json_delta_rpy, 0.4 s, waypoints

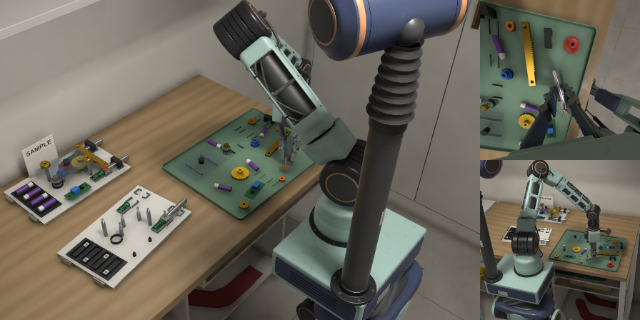R 354 -240 51, 0 0 -100, -91 -42 0, 15. Base. Camera -357 794 1068, 50 -58 -64, -75 -66 0

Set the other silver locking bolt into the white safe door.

{"arm": {"position": {"x": 81.7, "y": 137.0, "z": 25.3}, "rotation": {"roll": 0.0, "pitch": -0.2, "yaw": -6.5}, "grip": 0.06}, "base": {"forward": -0.2, "left": 0.0, "turn_left": 0.0}}
